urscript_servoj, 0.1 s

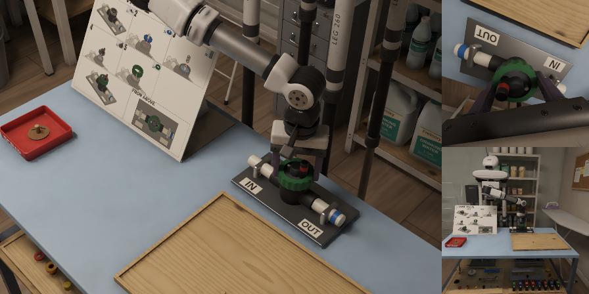R joints 3 106 -105 115 -81 70 73, 514 353 84, 0 0 -100, 58 -81 0, 73. Torso joints 672. Base. Camera 1258 893 1018, -51 -52 -69, -71 70 -1
servoj([0.0452, 1.8483, -1.8249, 2.0014, -1.4101, 1.2262, 1.2713])
rq_move(86)
set_torso([0.672])
set_base([0.000, 0.000, 0.0000])

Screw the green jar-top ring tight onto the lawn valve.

servoj([0.0309, 1.8824, -1.8500, 2.0040, -1.3997, 1.1971, 1.7795])
rq_move(108)
